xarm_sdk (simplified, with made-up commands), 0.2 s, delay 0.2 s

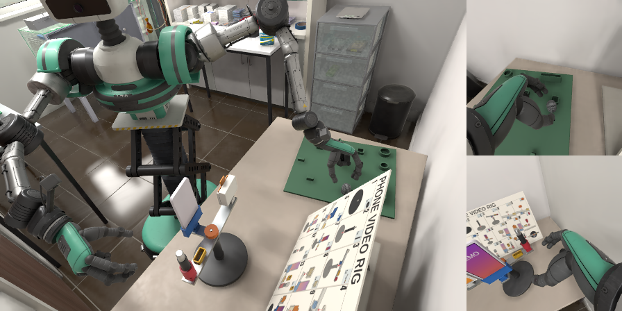R 610 164 212, -31 70 -64, 92 40 -1, 72, tips 14 3 124, 24 90 126, 6 91 125, -10 40 66, -21 39 60. L 286 704 67, 45 10 -89, 22 -98 1, 48, tips 15 -15 124, 23 -78 126, 6 -78 126, -10 -41 66, -21 -39 60. Base. Camera 869 475 721, -72 -14 -68, -7 99 -12
right.set_servo_cartesian([610.3, 163.8, 211.9, -179.3, -50.0, 113.2])
right.set_gripper_position(641)
right.move_thumb(14.5, 3.1, 124.5)
right.move_index(23.6, 90.3, 125.5)
right.move_middle(5.9, 90.6, 125.2)
right.move_ring(-9.8, 40.1, 66.1)
right.move_little(-21.4, 39.3, 59.6)
left.set_servo_cartesian([285.7, 703.9, 66.6, 179.6, -27.5, 12.9])
left.set_gripper_position(425)
left.move_thumb(15.3, -15.2, 124.1)
left.move_index(23.4, -78.0, 125.5)
left.move_middle(5.8, -78.4, 125.5)
left.move_ring(-9.6, -40.6, 66.4)
left.move_little(-21.0, -38.7, 59.8)
base.move(0.0, 0.0, 0.0)

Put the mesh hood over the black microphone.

right.set_servo_cartesian([610.5, 163.6, 211.9, -179.3, -50.0, 113.2])
right.move_thumb(14.2, 3.2, 124.4)
right.move_index(23.6, 90.5, 125.5)
right.move_middle(5.8, 90.8, 125.2)
right.move_ring(-9.5, 40.2, 65.7)
right.move_little(-20.7, 39.3, 58.8)
left.set_servo_cartesian([282.0, 708.3, 61.2, 180.0, -27.3, 14.1])
left.set_gripper_position(422)
left.move_thumb(15.3, -15.3, 124.1)
left.move_index(23.3, -77.5, 125.2)
left.move_ring(-9.7, -40.7, 65.8)
left.move_little(-20.8, -38.7, 59.8)
base.move(-0.1, 0.0, 0.0)
